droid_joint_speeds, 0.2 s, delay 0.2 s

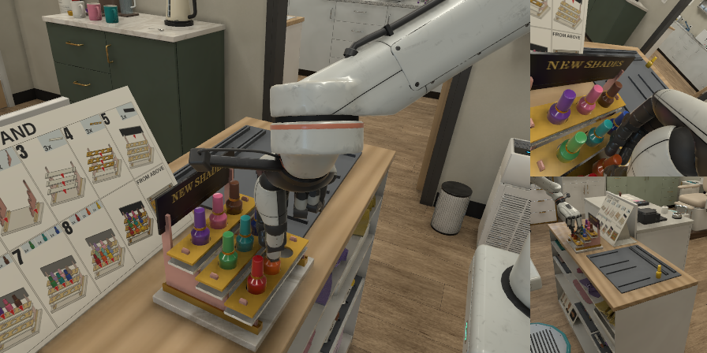R joints -42 9 110 -64 89 93, 492 209 114, 1 -1 -100, 47 -88 1, 10, tips 21 50 177, 34 82 178, 9 82 178, -15 61 79, -31 60 72. Torso joints 450. Base. Camera 299 673 509, 36 -79 -49, -90 -44 4

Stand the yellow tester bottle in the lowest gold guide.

[0.00, -0.05, -0.05, -0.02, 0.09, -0.10, 0.88, -0.001, -0.020, 0.000, 0.000, 0.019, 0.000, 0.000, 0.020, 0.000, 0.002, -0.007, 0.012, -0.005, -0.002, 0.006, 0.000, 0.000, 0.000, 0.00]
